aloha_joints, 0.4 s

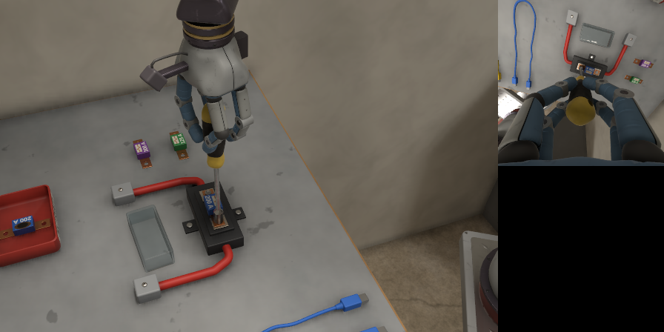R joints -3 13 94 0 73 42, 816 29 219, 0 0 -100, 78 -63 0, 7, tips 19 -13 146, 18 10 145, -18 13 146, -18 -12 145. Torso joints 307. Base. Camera 643 572 715, 16 -69 -70, -97 -23 0
[-0.058, 0.223, 1.645, 0.002, 1.272, 0.735, 0.06, 0.019, -0.013, 0.146, 0.018, 0.010, 0.145, -0.018, 0.013, 0.146, -0.018, -0.012, 0.145, 0.307, 0.000, 0.000, 0.000]

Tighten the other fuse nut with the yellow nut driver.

[-0.058, 0.223, 1.645, -0.001, 1.272, 1.716, 0.00, 0.019, -0.003, 0.142, 0.018, -0.001, 0.141, -0.018, 0.000, 0.140, -0.018, 0.000, 0.141, 0.307, 0.000, 0.000, 0.000]
